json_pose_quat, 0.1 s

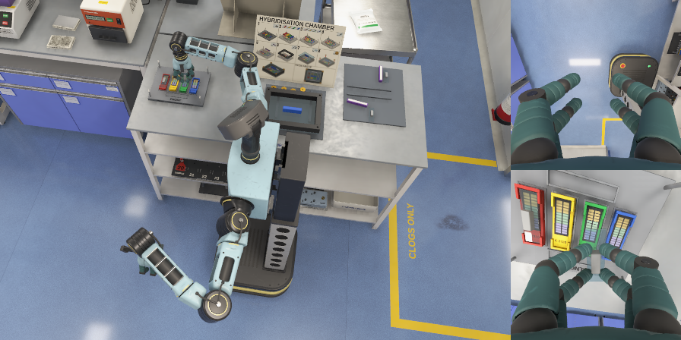R 446 -537 100, -1 1 -100, -97 -25 0, 7, tips 19 -12 131, 19 12 131, -19 12 131, -19 -12 130. L 339 368 162, 0 0 -100, 0 -100 0, 38, tips 19 27 131, 19 -27 131, -19 -27 131, -19 27 131. Base. Camera -46 759 1660, 5 -48 -88, -99 -15 3
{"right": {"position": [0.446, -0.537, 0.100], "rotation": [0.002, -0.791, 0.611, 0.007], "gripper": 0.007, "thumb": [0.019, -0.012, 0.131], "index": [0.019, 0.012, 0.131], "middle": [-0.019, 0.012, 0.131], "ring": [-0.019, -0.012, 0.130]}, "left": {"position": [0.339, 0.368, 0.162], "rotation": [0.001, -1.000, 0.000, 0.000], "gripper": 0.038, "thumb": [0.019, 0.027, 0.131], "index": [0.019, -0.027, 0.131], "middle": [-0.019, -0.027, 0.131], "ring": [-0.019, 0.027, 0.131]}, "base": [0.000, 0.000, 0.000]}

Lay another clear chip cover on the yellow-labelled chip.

{"right": {"position": [0.495, -0.536, 0.082], "rotation": [-0.001, -0.731, 0.683, -0.001], "gripper": 0.000, "thumb": [0.019, -0.007, 0.129], "index": [0.019, 0.004, 0.128], "middle": [-0.019, 0.005, 0.128], "ring": [-0.019, -0.006, 0.128]}, "left": {"position": [0.339, 0.369, 0.161], "rotation": [0.000, -1.000, 0.000, 0.001], "gripper": 0.037, "ring": [-0.019, 0.028, 0.131]}}
